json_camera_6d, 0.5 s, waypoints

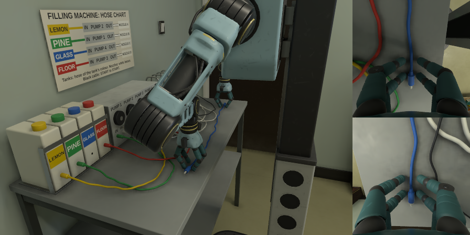R 278 -75 1473, 3 95 32, -94 -9 34, 21, tips 18 -19 131, 19 18 131, -19 18 131, -19 -18 131. L 53 164 898, 7 91 41, 88 13 -45, 21, tips 18 19 131, 19 -19 131, -19 -18 131, -19 19 131. Base. Camera 501, -5 -93 -37
{"right": {"position": [0.278, -0.075, 1.473], "rotation": [-0.351, 0.311, -0.883, -0.936, -0.087, 0.341], "gripper": 0.021, "thumb": [0.018, -0.019, 0.131], "index": [0.019, 0.018, 0.131], "middle": [-0.019, 0.018, 0.131], "ring": [-0.019, -0.018, 0.131]}, "left": {"position": [0.053, 0.164, 0.898], "rotation": [0.468, -0.393, 0.792, 0.881, 0.132, -0.455], "gripper": 0.021, "thumb": [0.018, 0.019, 0.131], "index": [0.019, -0.019, 0.131], "middle": [-0.019, -0.018, 0.131], "ring": [-0.019, 0.019, 0.131]}, "base": [0.000, 0.000, 0.000]}

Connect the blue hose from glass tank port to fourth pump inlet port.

{"right": {"position": [0.278, -0.073, 1.475], "rotation": [-0.350, 0.310, -0.884, -0.936, -0.086, 0.341], "gripper": 0.012, "thumb": [0.018, -0.014, 0.131], "index": [0.019, 0.014, 0.131], "middle": [-0.019, 0.014, 0.131], "ring": [-0.019, -0.013, 0.131]}, "left": {"position": [0.052, 0.165, 0.897], "rotation": [0.467, -0.394, 0.792, 0.881, 0.132, -0.454], "gripper": 0.011, "thumb": [0.018, 0.014, 0.131], "index": [0.019, -0.015, 0.131], "middle": [-0.019, -0.013, 0.131], "ring": [-0.019, 0.013, 0.131]}, "base": [0.000, 0.000, 0.000]}
